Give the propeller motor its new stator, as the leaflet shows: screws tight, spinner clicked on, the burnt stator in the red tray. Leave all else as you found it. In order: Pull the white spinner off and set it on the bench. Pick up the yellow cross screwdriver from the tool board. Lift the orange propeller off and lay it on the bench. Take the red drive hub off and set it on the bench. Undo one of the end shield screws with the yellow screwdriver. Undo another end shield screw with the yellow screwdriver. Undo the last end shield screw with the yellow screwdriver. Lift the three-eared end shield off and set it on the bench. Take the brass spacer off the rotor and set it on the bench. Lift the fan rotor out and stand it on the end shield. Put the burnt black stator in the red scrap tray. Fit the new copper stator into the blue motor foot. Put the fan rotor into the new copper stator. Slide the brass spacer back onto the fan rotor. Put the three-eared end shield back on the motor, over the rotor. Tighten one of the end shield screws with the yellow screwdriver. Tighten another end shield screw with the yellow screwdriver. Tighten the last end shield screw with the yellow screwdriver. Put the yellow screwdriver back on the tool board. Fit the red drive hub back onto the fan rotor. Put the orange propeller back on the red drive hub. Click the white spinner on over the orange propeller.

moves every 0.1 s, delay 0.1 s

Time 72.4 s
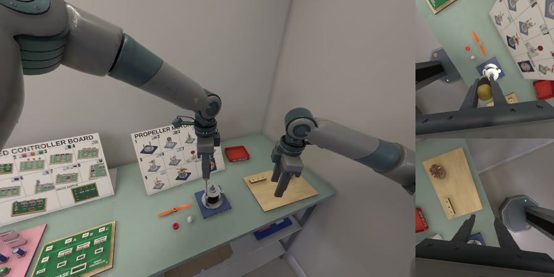C535 R563622346500600499484499401056e637575311 L499610354500600500496500600029e441497309

L499498499500498500500
hold
hold
L499494499500524500500
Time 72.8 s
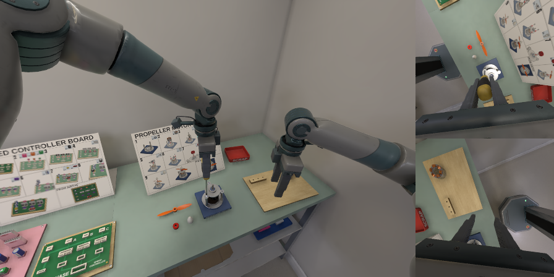C535 R563621346500600500484500401056e637575311 L499609354500600500491500600029e442496309

L500490500500549500500
L507490503500568500500
L514494506500575499500e491529517
L521497508501577499500e499533519
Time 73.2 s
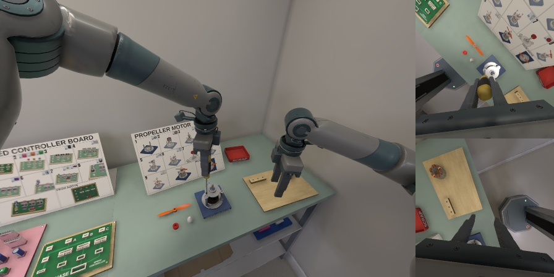C535 R563622346500600500484500401056e637575311 L499607354500600500531500595029e437499311

L525499510501578499500e504535519
L526499510501578499500e508536518
L526499509501578499500
L525499509501578499500
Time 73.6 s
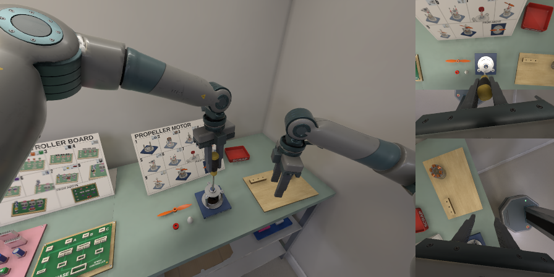C535 R563622345500600500484500401056e637575311 L507607357500600499592500539029e438510316

L524499508501578499500
L517499505500577500500
L510499502500576500500
L504499500500575500500
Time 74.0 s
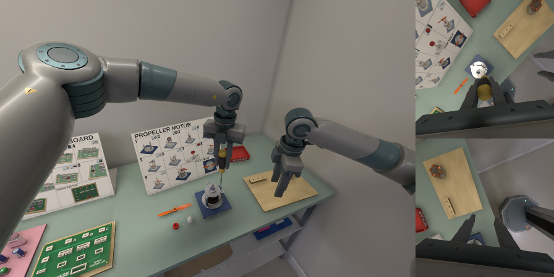C535 R563622345500600500484500401056e637575311 L515607360500600499589499455029e441519320

L501499499500574499500e498519506
L499500498500573499500
L499500498500573499500
L500500497500573500500
